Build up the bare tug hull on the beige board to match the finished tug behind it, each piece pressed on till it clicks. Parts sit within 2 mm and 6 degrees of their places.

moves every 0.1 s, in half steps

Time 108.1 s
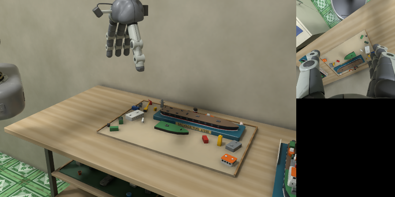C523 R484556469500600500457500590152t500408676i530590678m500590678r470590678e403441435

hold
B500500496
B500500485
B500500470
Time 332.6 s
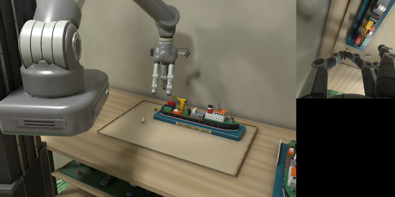C523 R520605546500600501480501402001t500485675i530601673m500509677r470603673e453482498

R585484417497522501500r500496502
R587494417497524501500
R583502419500524500500r500496502e548506493
R580512421500522500500
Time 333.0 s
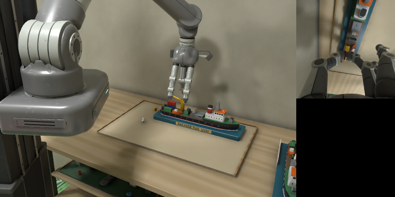C523 R539603528499600501463501407001t500485675i530597676m500509677r470599675e463480495

R575522425498522499500
R562532440498518499500
R545536458500512500500
R524536478
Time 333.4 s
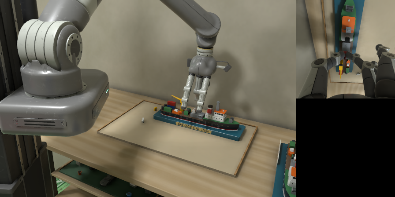C523 R553610515499600501451500413001t500485675i530597676m500509677r470597676e474485495

R509534489501502498500
R501524498
R501516498
R501508498
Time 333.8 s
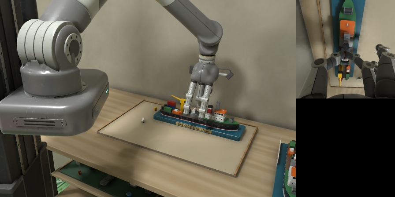C523 R554616513499600501450501413001t500485675i530597676m500509677r470597676e477488496

R500504500
hold
hold
hold
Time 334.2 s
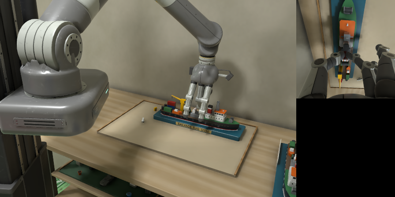C523 R554617514500600501450501413001t500485675i530597676m500509677r470597676e477489496

R498502499491500503500
R498506499486500507500
R500510500489500505500
R501510498
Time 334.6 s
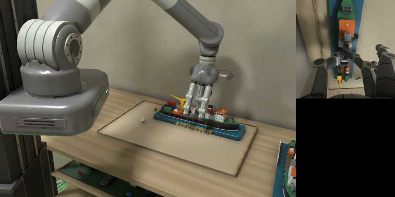C523 R554618513496600494450493414001t500485675i530597676m500509677r470597676e477493498

R499506497
R498506499
hold
hold
